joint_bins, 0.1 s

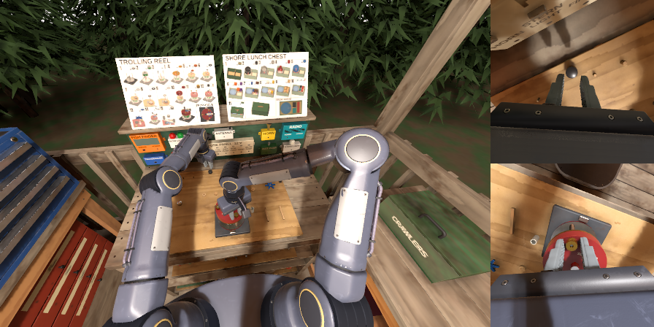R joints 2 43 48 110 -51 67 -130, 371 -18 138, 0 0 -100, -41 91 0, 25. L joints -6 78 13 24 -30 76 -16, 719 104 74, 12 -7 -99, -50 -87 1, 25. Torso joints 565. Base. Camera 55 -11 722, 71 -10 -70, -14 -99 0

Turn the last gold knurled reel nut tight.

125 126 123 128 131 125 150 0 128 128 128 128 128 128 128 58 128 128 128 128
